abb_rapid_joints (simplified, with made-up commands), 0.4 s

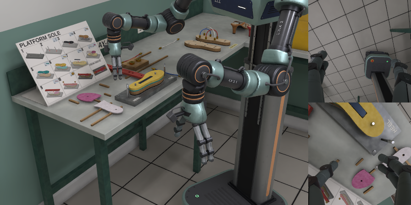R joints 3 31 103 33 -104 -63, 431 -381 913, 0 1 -100, 33 94 1, 83, tips 0 -54 146, 12 45 146, -12 46 147. L joints 25 16 90 16 -115 90, 529 333 971, 0 0 -100, 0 -100 0, 126, tips 0 75 145, 12 -74 147, -12 -74 147. Torso joints 816. Base. Camera 1063 1053 1584, -44 -77 -47, -86 51 -2
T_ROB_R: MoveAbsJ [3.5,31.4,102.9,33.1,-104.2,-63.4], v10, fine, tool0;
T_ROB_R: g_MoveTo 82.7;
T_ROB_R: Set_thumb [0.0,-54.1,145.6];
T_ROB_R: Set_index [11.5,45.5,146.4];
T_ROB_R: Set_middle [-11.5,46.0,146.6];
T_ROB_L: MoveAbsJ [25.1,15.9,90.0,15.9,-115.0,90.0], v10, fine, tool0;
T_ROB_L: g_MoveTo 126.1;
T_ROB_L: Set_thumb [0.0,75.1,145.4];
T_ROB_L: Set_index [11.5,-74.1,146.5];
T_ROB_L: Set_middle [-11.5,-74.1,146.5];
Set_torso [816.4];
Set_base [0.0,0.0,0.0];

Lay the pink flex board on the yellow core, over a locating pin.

T_ROB_R: MoveAbsJ [25.0,22.7,72.6,21.3,-98.1,-40.9], v400, fine, tool0;
T_ROB_R: g_MoveTo 74.9;
T_ROB_R: Set_thumb [0.0,-50.0,145.7];
T_ROB_R: Set_index [11.5,41.8,146.4];
T_ROB_R: Set_middle [-11.5,42.5,146.7];
T_ROB_L: MoveAbsJ [25.0,16.0,90.2,16.1,-115.1,90.1], v10, fine, tool0;
